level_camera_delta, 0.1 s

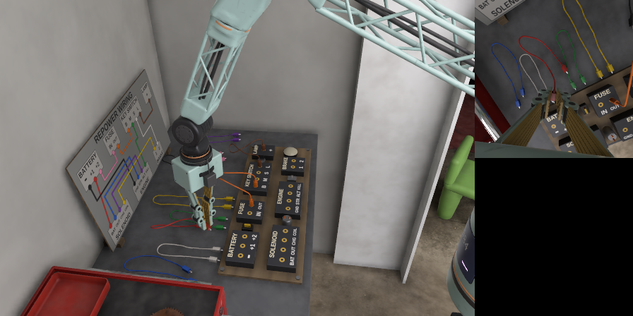R -153 922 891, -1 100 -3, 73 3 69, 13. Base. Camera 1027, -3 61 79, 100 6 0

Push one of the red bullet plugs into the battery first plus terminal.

R525497485501532512487 B500500500
